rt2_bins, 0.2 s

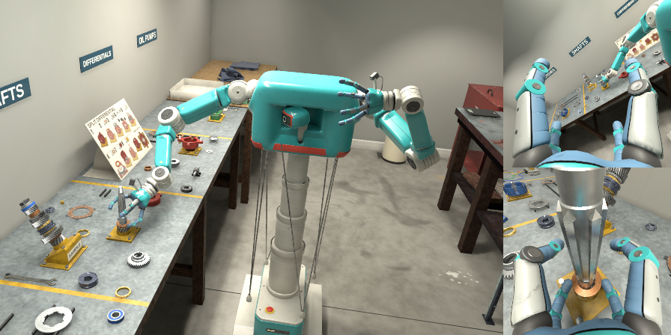R 510 -620 80, 75 -49 -45, -65 -41 -64, 78, tips 0 -51 123, 50 0 123, 0 41 123, -42 0 123. L 417 116 566, 2 -99 -14, -99 -4 12, 126, tips 0 73 123, 73 0 123, 0 -73 123, -73 0 123. Base. Camera 1787 -7 957, -90 -10 -43, -14 99 6

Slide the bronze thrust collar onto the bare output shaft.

0 128 128 128 128 128 128 89 128 128 128 128 128 128 128 131 129 125 128 129 128 128 128 128 128 128 0 128 128 128 128 128 128 128 128 128 128 128 128 128 128 128
